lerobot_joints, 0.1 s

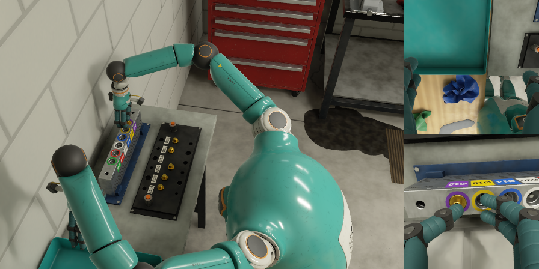R joints 130 62 -111 70 121 -80 -66, 600 -266 128, 0 3 -100, -5 100 3, 20, tips 0 -19 143, 12 19 146, -12 19 146. L joints 137 74 -78 84 -62 115 -44, 468 257 334, 0 0 -100, 0 -100 0, 126, tips 0 75 145, 12 -74 147, -12 -74 147. Torso joints 427. Base. Camera 42 757 1305, 17 -65 -74, -97 -24 -1
{"right_j1.pos": 130.0, "right_j2.pos": 61.9, "right_j3.pos": -111.2, "right_j4.pos": 70.1, "right_j5.pos": 121.4, "right_j6.pos": -80.4, "right_j7.pos": -66.0, "right_grip.pos": 16, "right_thumb_x.pos": 0.0, "right_thumb_y.pos": -18.7, "right_thumb_z.pos": 143.5, "right_index_x.pos": 11.5, "right_index_y.pos": 18.9, "right_index_z.pos": 146.3, "right_middle_x.pos": -11.5, "right_middle_y.pos": 18.7, "right_middle_z.pos": 146.2, "left_j1.pos": 137.5, "left_j2.pos": 74.1, "left_j3.pos": -78.4, "left_j4.pos": 84.3, "left_j5.pos": -62.2, "left_j6.pos": 114.6, "left_j7.pos": -43.6, "left_grip.pos": 100, "left_thumb_x.pos": 0.0, "left_thumb_y.pos": 75.1, "left_thumb_z.pos": 145.4, "left_index_x.pos": 11.5, "left_index_y.pos": -74.1, "left_index_z.pos": 146.5, "left_middle_x.pos": -11.5, "left_middle_y.pos": -74.1, "left_middle_z.pos": 146.5, "t1.pos": 426.9, "forward.pos": 0.0, "left.pos": 0.0, "turn_left.pos": 0.0}

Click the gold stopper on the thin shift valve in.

{"right_j1.pos": 132.2, "right_j2.pos": 64.2, "right_j3.pos": -109.8, "right_j4.pos": 72.5, "right_j5.pos": 121.8, "right_j6.pos": -83.0, "right_j7.pos": -65.0, "right_grip.pos": 9, "right_thumb_x.pos": 0.0, "right_thumb_y.pos": -13.7, "right_thumb_z.pos": 142.5, "right_index_x.pos": 11.5, "right_index_y.pos": 12.9, "right_index_z.pos": 144.3, "right_middle_x.pos": -11.5, "right_middle_y.pos": 12.7, "right_middle_z.pos": 144.2, "left_j1.pos": 137.9, "left_j2.pos": 74.4, "left_j3.pos": -78.2, "left_j4.pos": 84.6, "left_j5.pos": -62.0, "left_j6.pos": 114.8, "left_j7.pos": -43.3, "left_grip.pos": 100, "left_thumb_x.pos": 0.0, "left_thumb_y.pos": 75.1, "left_thumb_z.pos": 145.4, "left_index_x.pos": 11.5, "left_index_y.pos": -74.1, "left_index_z.pos": 146.5, "left_middle_x.pos": -11.5, "left_middle_y.pos": -74.1, "left_middle_z.pos": 146.5, "t1.pos": 426.6, "forward.pos": 0.1, "left.pos": -0.1, "turn_left.pos": 0.0}
